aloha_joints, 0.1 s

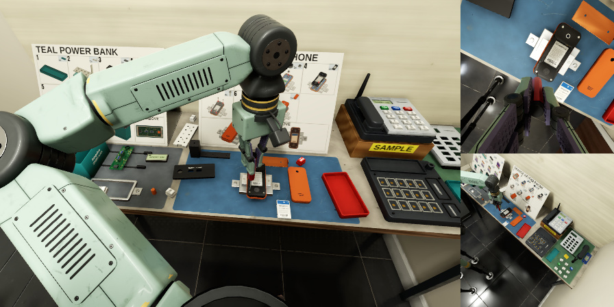R joints -62 105 65 123 64 101 84, 580 -24 952, 0 0 -100, 47 -88 0, 12. Torso joints 588. Base. Head 4 45. Camera 237 5 1319, 70 5 -71, 6 -100 0
[-1.078, 1.830, 1.140, 2.155, 1.111, 1.766, 1.469, 0.10, 0.588, 0.000, 0.000, 0.000, 0.065, 0.789]

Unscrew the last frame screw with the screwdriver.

[-1.089, 1.841, 1.152, 2.161, 1.108, 1.747, 1.592, 0.00, 0.588, 0.000, 0.000, 0.000, 0.062, 0.789]
